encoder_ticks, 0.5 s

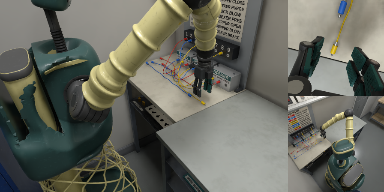R joints 145 24 23 118 -49 -46 135, 648 -189 951, 0 0 -100, 100 1 0, 56. Torso joints 578. Base. Camera -24 -911 1585, 35 75 -56, 88 -47 -9
3698,2326,2308,3387,1494,1528,3579,56,578,0,0,2048

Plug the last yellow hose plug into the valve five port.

3655,2297,2287,3391,1469,1590,3630,24,578,0,0,2048
